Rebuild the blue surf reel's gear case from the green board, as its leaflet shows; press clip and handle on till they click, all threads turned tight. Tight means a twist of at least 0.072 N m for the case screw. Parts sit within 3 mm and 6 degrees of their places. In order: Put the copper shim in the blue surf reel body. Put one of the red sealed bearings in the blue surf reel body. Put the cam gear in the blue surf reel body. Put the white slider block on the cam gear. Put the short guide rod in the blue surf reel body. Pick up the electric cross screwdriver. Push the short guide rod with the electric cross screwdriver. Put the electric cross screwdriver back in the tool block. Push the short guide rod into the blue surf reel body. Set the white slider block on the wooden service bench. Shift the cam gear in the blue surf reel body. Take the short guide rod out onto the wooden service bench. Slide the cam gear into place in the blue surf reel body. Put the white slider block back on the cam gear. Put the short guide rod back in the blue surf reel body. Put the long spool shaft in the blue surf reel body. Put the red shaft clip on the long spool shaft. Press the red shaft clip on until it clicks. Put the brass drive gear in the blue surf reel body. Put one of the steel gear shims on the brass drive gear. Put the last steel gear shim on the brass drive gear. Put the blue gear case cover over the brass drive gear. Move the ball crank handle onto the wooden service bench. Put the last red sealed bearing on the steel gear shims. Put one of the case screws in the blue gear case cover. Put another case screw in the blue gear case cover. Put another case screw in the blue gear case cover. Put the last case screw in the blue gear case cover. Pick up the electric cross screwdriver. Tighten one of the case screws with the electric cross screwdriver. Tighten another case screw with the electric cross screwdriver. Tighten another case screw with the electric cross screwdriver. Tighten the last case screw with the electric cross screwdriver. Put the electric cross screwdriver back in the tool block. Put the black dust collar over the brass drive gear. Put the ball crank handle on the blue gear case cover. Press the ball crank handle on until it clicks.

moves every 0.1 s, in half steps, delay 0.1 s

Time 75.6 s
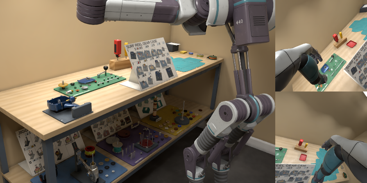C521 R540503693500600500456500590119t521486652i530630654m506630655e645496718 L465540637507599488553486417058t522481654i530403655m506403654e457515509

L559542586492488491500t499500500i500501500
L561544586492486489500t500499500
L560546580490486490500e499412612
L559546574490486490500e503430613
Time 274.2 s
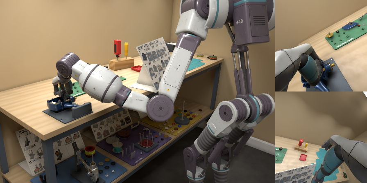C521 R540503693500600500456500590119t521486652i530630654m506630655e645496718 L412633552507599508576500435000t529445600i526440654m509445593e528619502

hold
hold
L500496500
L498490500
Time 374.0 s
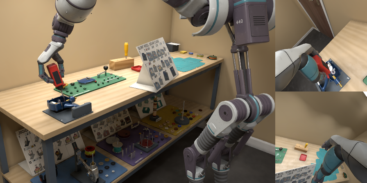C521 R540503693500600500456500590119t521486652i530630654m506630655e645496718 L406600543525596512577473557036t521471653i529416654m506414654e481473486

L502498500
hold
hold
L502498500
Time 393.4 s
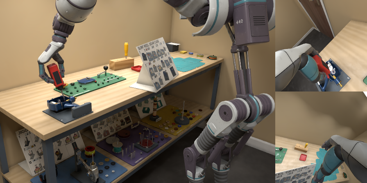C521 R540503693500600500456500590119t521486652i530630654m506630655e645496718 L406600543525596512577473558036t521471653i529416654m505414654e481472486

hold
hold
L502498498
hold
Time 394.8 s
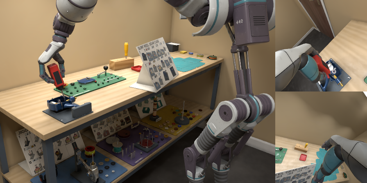C521 R540503693500600500456500590119t521486652i530630654m506630655e645496718 L407600542525596512577473558036t522471653i529415654m505414654e482471486

L495484497
L487482484506500497500
L478488470512498490500
L469498457515498485500
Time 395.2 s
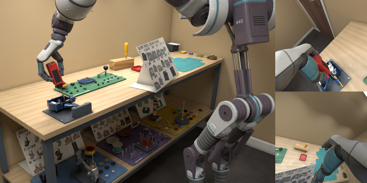C521 R540503693500600500456500590119t521486652i530630654m506630655e645496718 L406598541525596514577471557036t521471653i529415654m505414654e483470485

L462506452515496483500
L462512448513494483500
L466516450513496485500
L477516464509498492500
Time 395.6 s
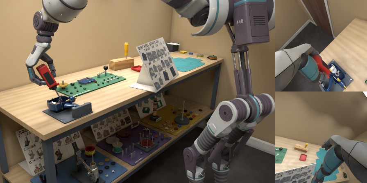C521 R540503692500600500456500590119t521486652i530630654m506630655e645496718 L399599531537590525571456555036t521471653i529415654m505414654e483476482

L488512478
L496510491
L500510500
L503508504
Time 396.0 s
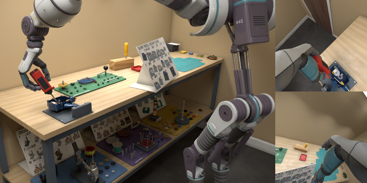C521 R540503693500600500456500590119t521486652i530630654m506630655e645496718 L396602526540587529568451554036t521471653i529415654m505414654e481480481

hold
hold
L502498500
hold
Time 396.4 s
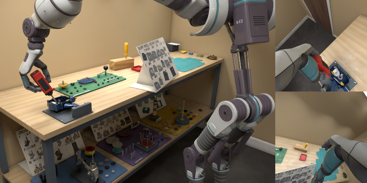C521 R540503693500600500456500590119t521486652i530630654m506630655e645496718 L396604527540587529568451554036t521471653i529415654m505414654e481480482

hold
hold
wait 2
L498492502
L501486506
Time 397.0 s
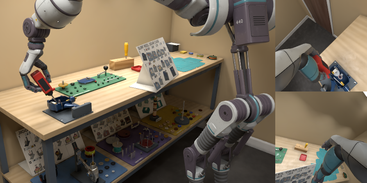C521 R540503693500600500456500590119t521486652i530630654m506630655e645496718 L396604527539587529568451554036t521471653i529415654m505414654e481480482

L518474521490502510500
L540468537480504522500e520444508
L554468547477504529500
L558478546479504530500
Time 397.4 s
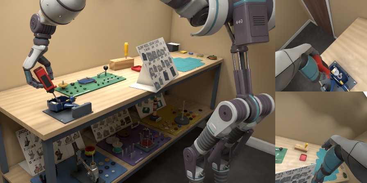C521 R539503692500600500456500590119t521486652i530630654m506630655e645496718 L399600530533592521573461557036t521471653i529415654m505414654e483474483

L552488539481506526500
L539496531483506519500
L519502517492502512500
hold
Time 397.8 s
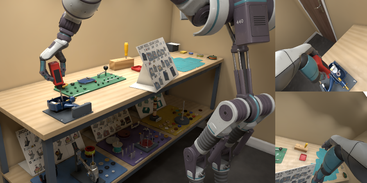C521 R540503693500600500456500590119t521486652i530630654m506630655e645496718 L409597538514599506580485558036t521471653i529415654m505414654e485464487

L502502498
L502498498500500498500
hold
hold
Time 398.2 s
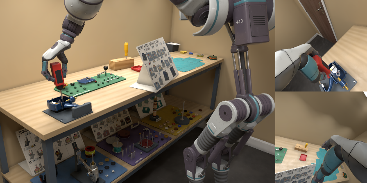C521 R540503692500600500456500590119t521486652i530630654m506630655e645496718 L410598538512599505581487558036t521471653i529415654m505414654e485464487

hold
hold
hold
hold
hold
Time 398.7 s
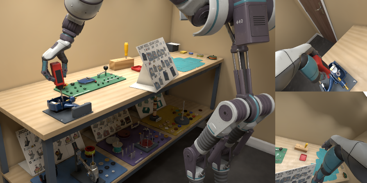C521 R540503693500600500456500590119t521486652i530630654m506630655e645496718 L410598538512599505581487558036t521471653i529415654m505414654e485464487

L502498500
L503500495500502502500
hold
hold
L500500500
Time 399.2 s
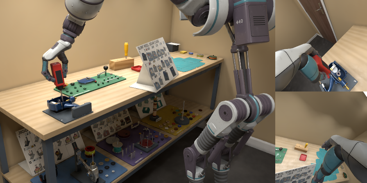C521 R540503693500600500456500590119t521486652i530630654m506630655e645496718 L410598538512599505581488557036t521471653i529415654m505414654e486464487

L500500500
hold
hold
hold
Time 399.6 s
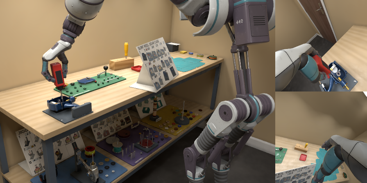C521 R540503693500600500456500590119t521486652i530630654m506630655e645496718 L410598538511599505581488557036t521471653i529415654m505414654e485464487

L502500500
hold
L500500500
hold
hold
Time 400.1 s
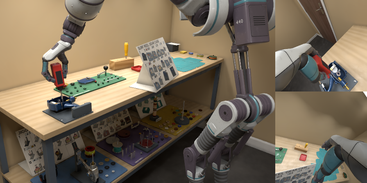C521 R540503693500600500456500590119t521486652i530630654m506630655e645496718 L410599538511599505581488557036t521471653i529415654m505414654e485464487

hold
hold
L500500500
hold
L500498500
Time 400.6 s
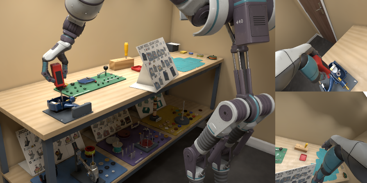C521 R540503693500600500456500590119t521486652i530630654m506630655e645496718 L410599538511599505581488557036t521471653i529415654m505414654e485464487

Lt501466489
hold
hold
hold
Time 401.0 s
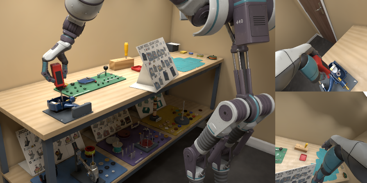C521 R540503693500600500456500590119t521486652i530630654m506630655e645496718 L410599538511599505581488557036t521471653i529416654m505414654e485464487

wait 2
L502498500498498498500
hold
L500498500
hold
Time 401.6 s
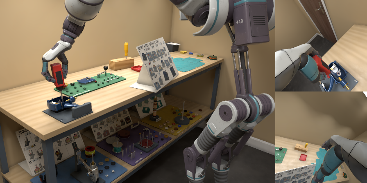C521 R540503693500600500456500590119t521486652i530630654m506630655e645496718 L410599538512599504581488558036t520471653i529416654m505414654e485464487

hold
L498498500
hold
hold
L500498502
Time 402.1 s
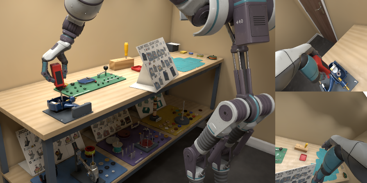C521 R540503693500600500456500590119t521486652i530630654m506630655e645496718 L410599538512599504581488558036t520471653i529416654m505414654e485465487

hold
hold
L500498500
hold
L498498502t503466489
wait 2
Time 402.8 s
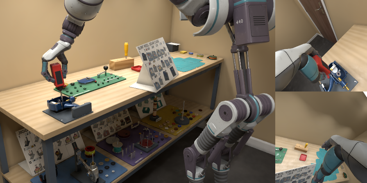C521 R540503693500600500456500590119t521486652i530630654m506630655e645496718 L410599538512599504581488558036t520471653i529416654m505414654e484465487

L500498500
hold
hold
L500496500
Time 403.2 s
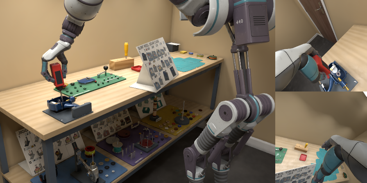C521 R540503693500600500456500590119t521486652i530630654m506630655e645496718 L410599538512599504581488558036t520471653i529415654m505414654e484465488

hold
L500494500
L500492498
L497488496
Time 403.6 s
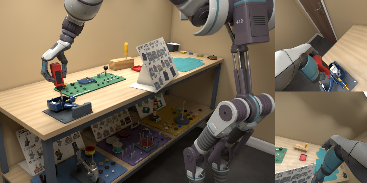C521 R540503693500600500456500590119t521486652i530630654m506630655e645496718 L409598538512599504581488558036t520471653i529415654m505414654e484465488

L495488497
hold
hold
hold
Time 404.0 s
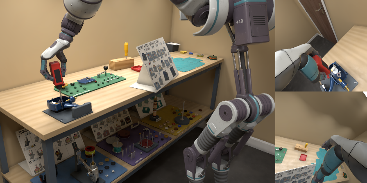C521 R540503693500600500456500590119t521486652i530630654m506630655e645496718 L409597538512599504581488558036t520471653i529415654m505414654e485464487

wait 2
L504498499
L510500498
L510504498
L508504498
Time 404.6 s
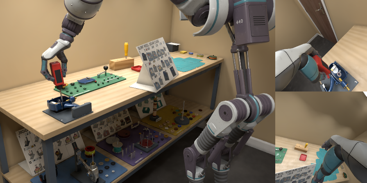C521 R540503693500600500456500590119t521486652i530630654m506630655e645496718 L410597537512599504581488558036t520471653i529416654m505414654e485464487

L504504499
L500502500
L500502500t504466489
hold
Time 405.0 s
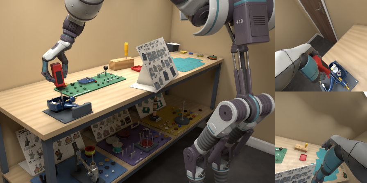C521 R540503693500600500456500590119t521486652i530630654m506630655e645496718 L410598537512599505581488558036t521471653i529415654m505414654e485464487

hold
L500498500
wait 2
L500498502
L498498502
hold
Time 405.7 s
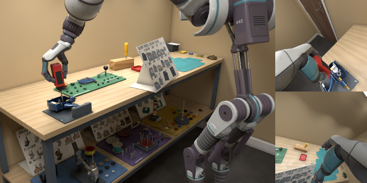C521 R540503693500600500456500590119t521486652i530630654m506630655e645496718 L410599538512599504581488558036t521471653i529415654m505414654e485464487

hold
hold
L498498502
hold
hold
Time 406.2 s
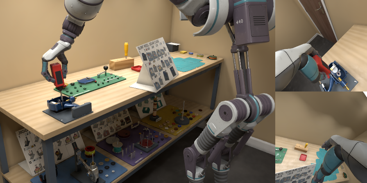C521 R540503693500600500456500590119t521486652i530630654m506630655e645496718 L410599538512599504581488558036t521471653i529415654m505414654e485465487

hold
L500498500
L498498500
L498498502
hold
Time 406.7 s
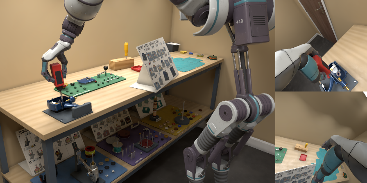C521 R540503693500600500456500590119t521486652i530630654m506630655e645496718 L410599538512599504581488558036t521471653i529415654m505414654e484465488

hold
L498498500
hold
hold
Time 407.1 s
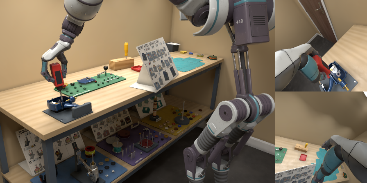C521 R540503693500600500456500590119t521486652i530630654m506630655e645496718 L409599538512599504581488558036t521471653i529415654m505414654e484465488

hold
hold
L500496502
L500492500
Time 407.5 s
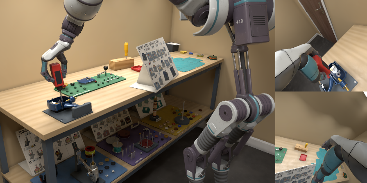C521 R540503693500600500456500590119t521486652i530630654m506630655e645496718 L409599538512599504581488558036t521471653i529415654m505414654e484465488

L500490498
L499490496
L497490496
L497492496
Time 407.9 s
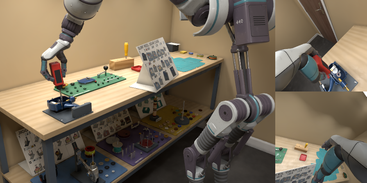C521 R540503693500600500456500590119t521486652i530630654m506630655e645496718 L409597538512599504581488558036t521471653i529415654m505414654e485464488

hold
hold
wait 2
L506498501
L511500502
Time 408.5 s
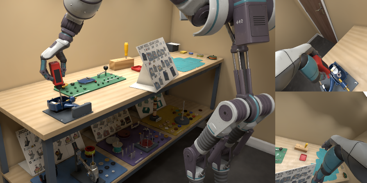C521 R540503693500600500456500590119t521486652i530630654m506630655e645496718 L409597538512599504581488558036t521471653i529415654m505414654e485464487

L511500502
L511502504
L509502502
L506504501
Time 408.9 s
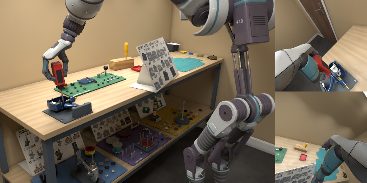C521 R540503693500600500456500590119t521486652i530630654m506630655e645496718 L411597538512599504581488558036t521471653i529415654m505414654e485464487

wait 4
L500498500
hold
L500500500
hold
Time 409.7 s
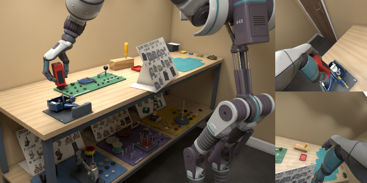C521 R540503693500600500456500590119t521486652i530630654m506630655e645496718 L411598538512599504581488558036t521471653i529415654m505414654e485464487

hold
hold
L502498500
hold
L500500500
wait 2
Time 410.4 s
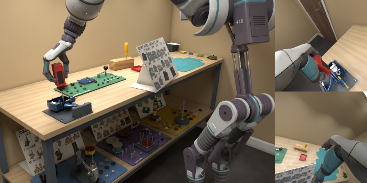C521 R540503693500600500456500590119t521486652i530630654m506630655e645496718 L411599538512599504581488558036t521471653i529415654m505414654e485464487

hold
L502498500
hold
L500500500
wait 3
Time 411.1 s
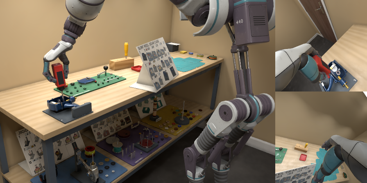C521 R540503693500600500456500590119t521486652i530630654m506630655e645496718 L411599538512599504581488558036t521471653i529415654m505414654e485464488

hold
L502500500
hold
hold
L500498500
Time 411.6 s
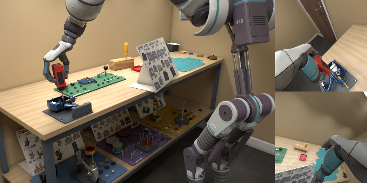C521 R540503693500600500456500590119t521486652i530630654m506630655e645496718 L411599538512599504581488558036t521471653i529415654m505414654e485465488

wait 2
L500494500
L498490500
L498486500
L493484497502500498500
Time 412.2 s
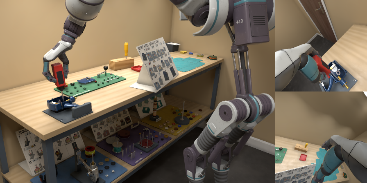C521 R540503693500600500456500590119t521486652i530630654m506630655e645496718 L411598538512599504581488558036t521471653i529415654m505414654e485464487

L477486486508494490500
L458492473517488482500
L449500469523488479500
L447506469524490479500
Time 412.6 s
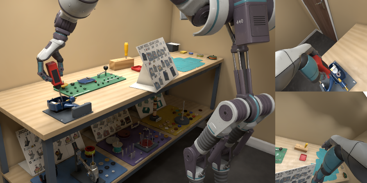C521 R540503693499600500456500590119t521486652i530630654m506630655e645496718 L405597535520597514576476561036t521471653i529415654m505414654e485465486

L449514469522490477500
L454516474521490480500
L475510485514494487500
hold
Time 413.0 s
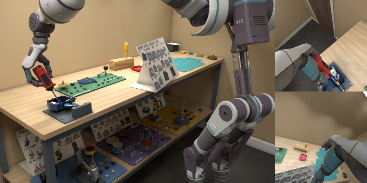C521 R540503693500600500456500590119t521486652i530630654m506630655e645496718 L396600530534589531565454560036t521471653i529415654m505414654e482475483

L504496497
L504496499498500502500
hold
hold
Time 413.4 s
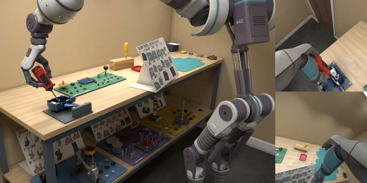C521 R540503693500600500456500590119t521486652i530630654m506630655e645496718 L396599530534588532565453560036t521471653i529415654m505414654e482476483

hold
hold
hold
hold
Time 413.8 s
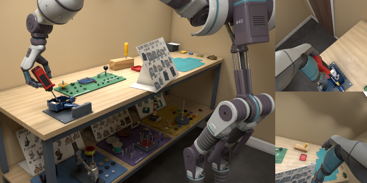C521 R540503693500600500456500590119t521486652i530630654m506630655e645496718 L396600530534589532565454560036t521471653i529415654m505414654e482476483

L505496493
L507496484500500502500
L508498480
L508502480
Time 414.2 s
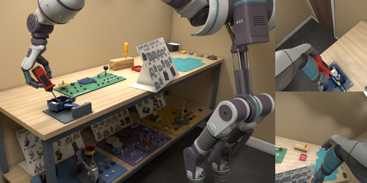C521 R540503693500600500456500590119t521486652i530630654m506630655e645496718 L397600528533589532566454560036t521471653i529415654m505414654e483475482

L505506485
L502510491
L502510498
L502508500
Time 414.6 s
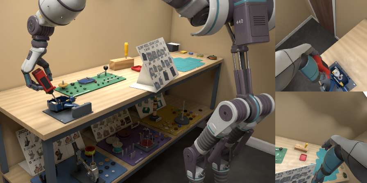C521 R540503693500600500456500590119t521486652i530630654m506630655e645496718 L398602525533589532566454560036t521471653i529415654m505414654e484475481

L504506501
L504504501
hold
hold
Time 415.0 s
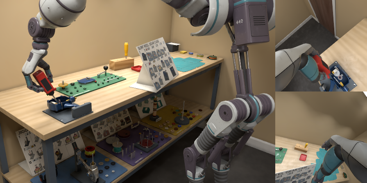C521 R540503693500600500456500590119t521486652i530630654m506630655e645496718 L399603526533589532566454560036t521471653i529415654m505414654e483475481

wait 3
L500498500
hold
hold
L502498502502502500500
L505500503
hold
hold
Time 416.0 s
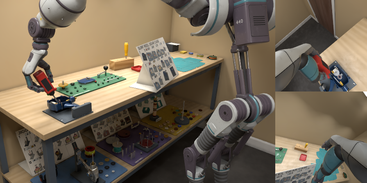C521 R540503693500600500456500590119t521486652i530630654m506630655e645496718 L399603526534588532566453559036t521471653i529415654m505414654e484476481

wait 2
L502498502
hold
Lt502466489
hold
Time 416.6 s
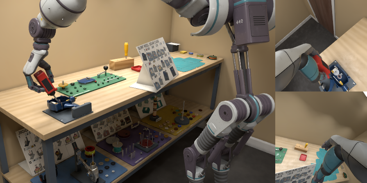C521 R540503693500600500456500590119t521486652i530630654m506630655e645496718 L399604526534588532566453559036t521471653i529415654m505414654e484476481

hold
hold
L502496500
hold
hold
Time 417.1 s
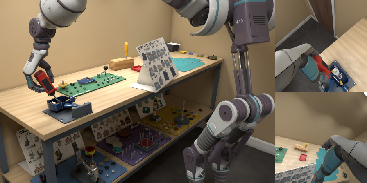C521 R540503693500600500456500590119t521486652i530630654m506630655e645496718 L400603526534588532566453559036t521471653i529415654m505414654e484475481

hold
L502498502
L502500502
hold
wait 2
